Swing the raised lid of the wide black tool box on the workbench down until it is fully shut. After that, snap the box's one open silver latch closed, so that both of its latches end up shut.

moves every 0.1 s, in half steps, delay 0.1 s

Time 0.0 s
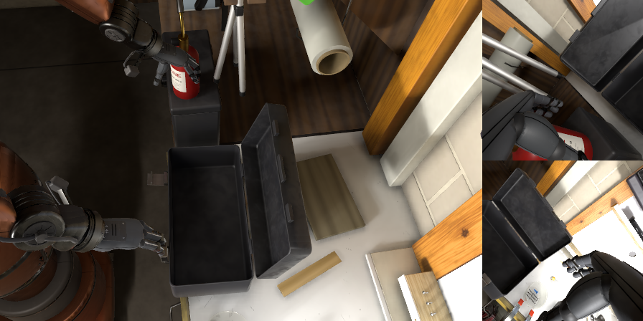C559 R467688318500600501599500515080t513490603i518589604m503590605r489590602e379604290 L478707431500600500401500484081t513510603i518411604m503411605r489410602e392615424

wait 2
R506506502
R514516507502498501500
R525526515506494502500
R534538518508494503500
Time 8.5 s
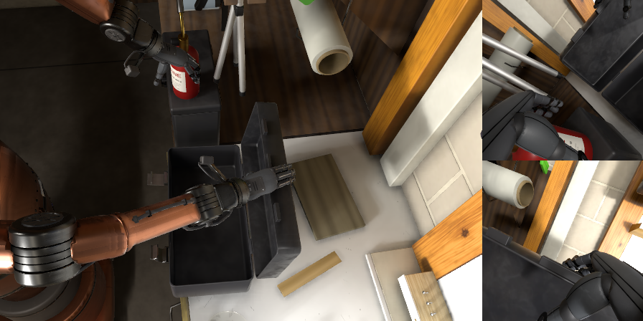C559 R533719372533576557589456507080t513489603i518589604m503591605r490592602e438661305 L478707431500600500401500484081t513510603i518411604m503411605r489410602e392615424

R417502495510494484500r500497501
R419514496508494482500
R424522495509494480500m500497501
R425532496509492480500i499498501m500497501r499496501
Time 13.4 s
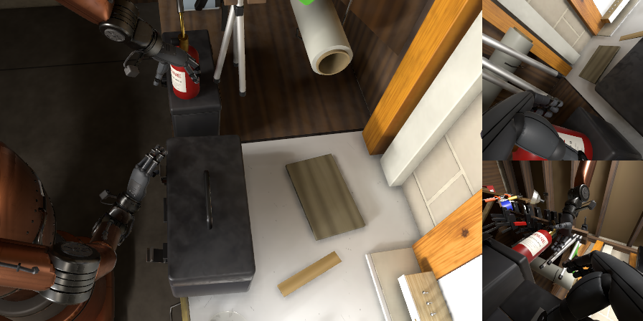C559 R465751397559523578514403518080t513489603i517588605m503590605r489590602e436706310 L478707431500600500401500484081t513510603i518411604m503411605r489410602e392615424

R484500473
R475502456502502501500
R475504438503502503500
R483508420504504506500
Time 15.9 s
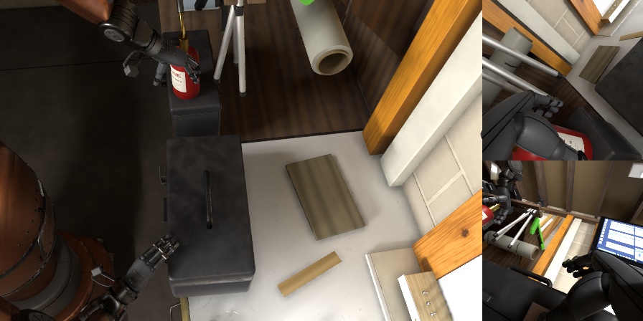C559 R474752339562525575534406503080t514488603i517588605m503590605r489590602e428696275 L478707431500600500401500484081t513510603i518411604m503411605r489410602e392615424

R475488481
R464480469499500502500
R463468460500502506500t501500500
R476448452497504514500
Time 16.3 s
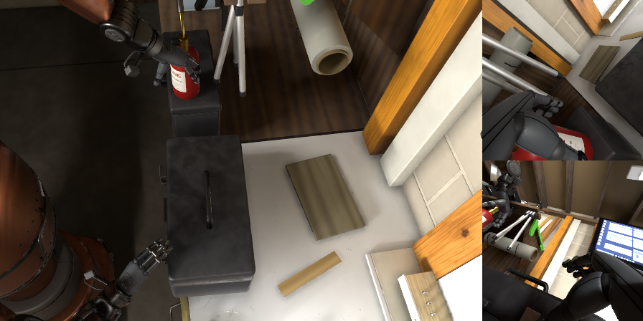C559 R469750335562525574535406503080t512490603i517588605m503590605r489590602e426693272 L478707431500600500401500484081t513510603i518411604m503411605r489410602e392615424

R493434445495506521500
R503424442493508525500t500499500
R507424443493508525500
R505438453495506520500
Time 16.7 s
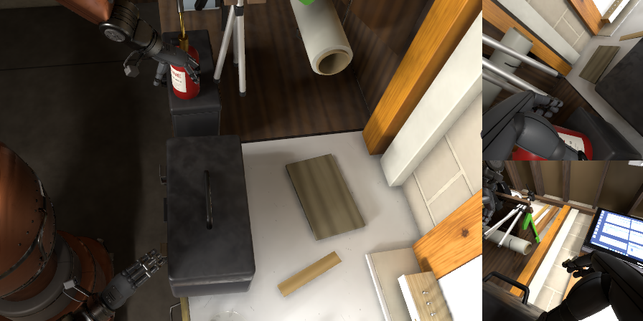C559 R467737323561537571548412504080t513490603i517588605m503590605r489590602e422672264 L478707431500600500401500484081t513510603i518411604m503411605r489410602e392615424

R503458467497504514500
R501480484
hold
hold
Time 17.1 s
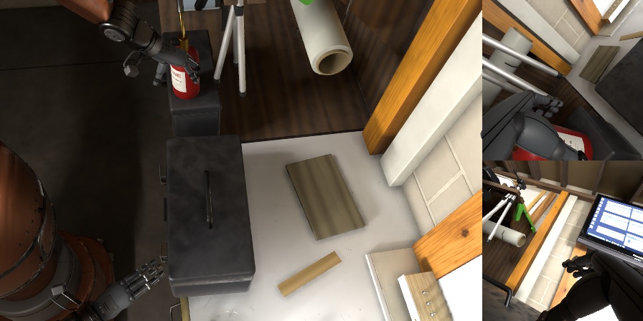C559 R467727316558545568557418505080t513489603i517588605m503590605r489590602e417657263 L478707431500600500401500484081t513510603i518411604m503411605r489410602e392615424

hold
hold
hold
hold
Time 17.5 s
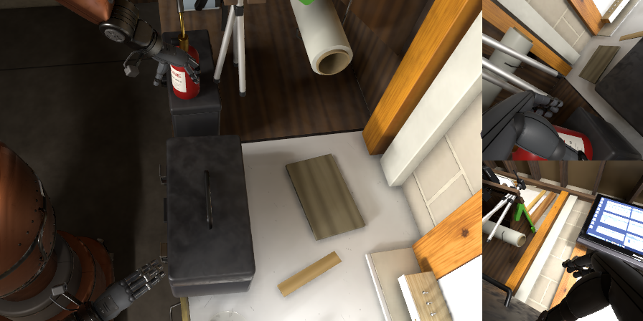C559 R467728316558545568557418505080t513489603i517588605m503590605r489590602e417657263 L478707431500600500401500484081t513510603i518411604m503411605r489410602e392615424

hold
hold
hold
hold
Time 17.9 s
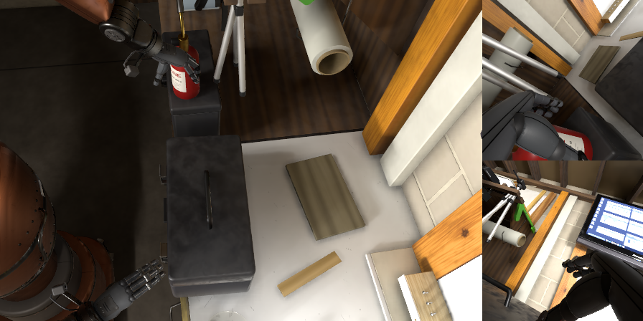C559 R467728316559545568557418505080t513489603i517588605m503590605r489590602e417657263 L478707431500600500401500484081t513510603i518411604m503411605r489410602e392615424

done
